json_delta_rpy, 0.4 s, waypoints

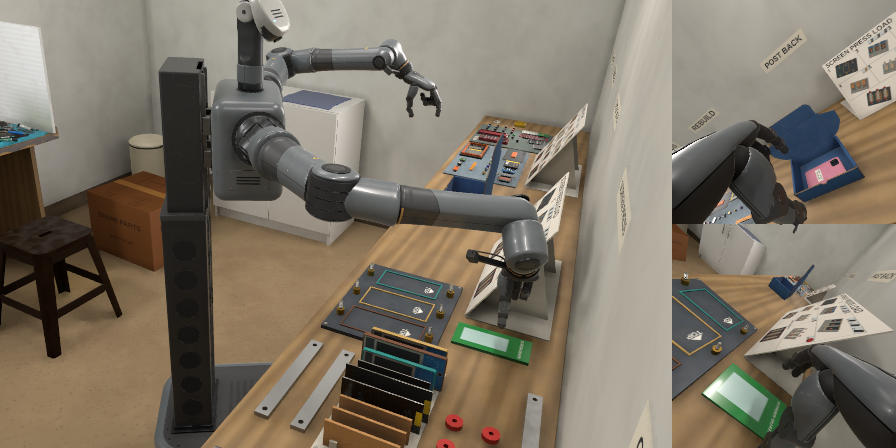R 571 -498 936, 4 0 -100, 52 86 2, 96, tips 17 -12 122, 29 105 124, 6 106 124, -13 40 66. L 612 332 1127, 17 -6 -98, -92 34 -18, 45, tips 17 -4 123, 27 -88 125, 6 -44 75, -13 -40 67. Base. Camera 34 -1427 1574, 16 89 -43, 99 -14 7

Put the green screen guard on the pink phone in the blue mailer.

{"right": {"position": {"x": 1.7, "y": 25.1, "z": -89.0}, "rotation": {"roll": -0.1, "pitch": -0.2, "yaw": 0.0}, "thumb": {"thumb_x": 0.1, "thumb_y": -0.1, "thumb_z": 0.0}, "index": {"index_x": -0.1, "index_y": -0.8, "index_z": -0.1}, "middle": {"middle_x": 0.0, "middle_y": 0.2, "middle_z": 0.0}, "ring": {"ring_x": -0.2, "ring_y": 0.0, "ring_z": 0.1}}, "left": {"position": {"x": 0.0, "y": 0.2, "z": 0.1}, "thumb": {"thumb_x": 0.1, "thumb_y": -0.1, "thumb_z": 0.0}, "index": {"index_x": 0.5, "index_y": -0.1, "index_z": 0.0}, "middle": {"middle_x": 0.0, "middle_y": 0.1, "middle_z": -0.1}, "ring": {"ring_x": -0.1, "ring_y": -0.1, "ring_z": -0.4}}}
